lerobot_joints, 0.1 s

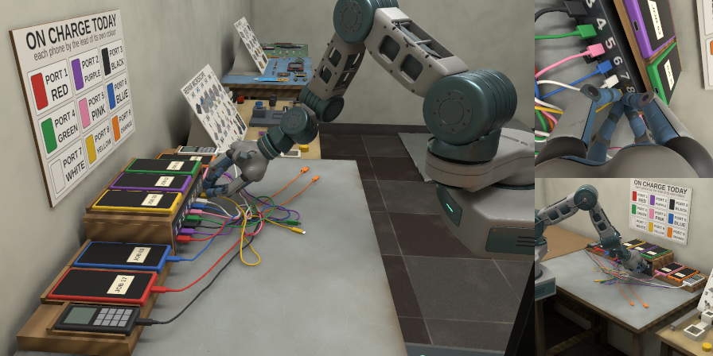R joints -42 85 54 107 -39 -18 22, 682 -84 55, 80 7 -60, 28 -92 27, 9, tips 0 -20 158, 8 0 159, 0 8 160, -10 0 157. Torso joints 598. Base. Camera 433 862 530, 11 -90 -42, -99 -12 0
{"j1.pos": -41.5, "j2.pos": 85.3, "j3.pos": 54.2, "j4.pos": 106.6, "j5.pos": -39.3, "j6.pos": -17.7, "j7.pos": 22.1, "grip.pos": 6, "thumb_x.pos": 0.0, "thumb_y.pos": -19.9, "thumb_z.pos": 158.3, "index_x.pos": 8.4, "index_y.pos": 0.0, "index_z.pos": 158.8, "middle_x.pos": 0.0, "middle_y.pos": 8.2, "middle_z.pos": 159.8, "ring_x.pos": -9.7, "ring_y.pos": 0.0, "ring_z.pos": 157.1, "t1.pos": 597.5, "forward.pos": 0.0, "left.pos": 0.0, "turn_left.pos": 0.0}

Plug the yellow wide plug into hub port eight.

{"j1.pos": -41.4, "j2.pos": 85.3, "j3.pos": 54.6, "j4.pos": 106.5, "j5.pos": -39.9, "j6.pos": -18.2, "j7.pos": 22.1, "grip.pos": 0, "thumb_x.pos": 0.0, "thumb_y.pos": 8.3, "thumb_z.pos": 141.3, "index_x.pos": -31.1, "index_y.pos": 0.0, "index_z.pos": 127.0, "middle_x.pos": 0.0, "middle_y.pos": -33.7, "middle_z.pos": 125.9, "ring_x.pos": 25.7, "ring_y.pos": 0.0, "ring_z.pos": 129.5, "t1.pos": 597.5, "forward.pos": 0.1, "left.pos": 0.0, "turn_left.pos": 0.0}
